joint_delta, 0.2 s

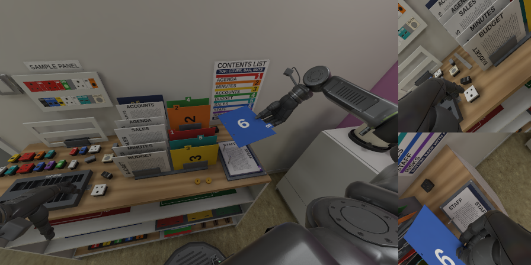R joints 62 92 -53 89 122 -85 90, 385 -450 252, 17 92 -36, 17 -38 -91, 0, tips 16 42 123, 21 54 125, 4 50 124, -12 48 120, -27 49 108. L joints 71 84 -75 137 63 -58 40, 359 267 144, 0 0 -100, -94 34 0, 96, tips 15 12 123, 21 -106 124, 4 -106 125, -13 -107 122, -28 -104 102. Torso joints 331. Base. Camera 74 -36 580, 67 -31 -67, -41 -91 1

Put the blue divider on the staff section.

R440530433481574578449500t501533481i498477488m501490494r500498499l500500500 L500500500500500500500500 B500500500
